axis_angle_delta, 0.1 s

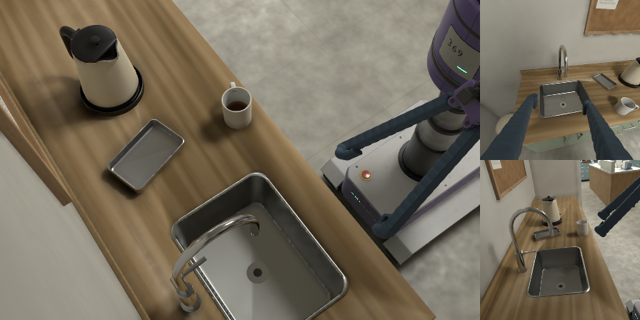R 651 188 274, 67 -14 -73, -27 -96 -6, 162. Camera 1102 457 1383, -23 -38 -90, -82 57 -3

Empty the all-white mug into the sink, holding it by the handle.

position: 0.5 -4.1 -0.3; rotation: -0.26 0.82 0.51 6.8; gripper: 14.7
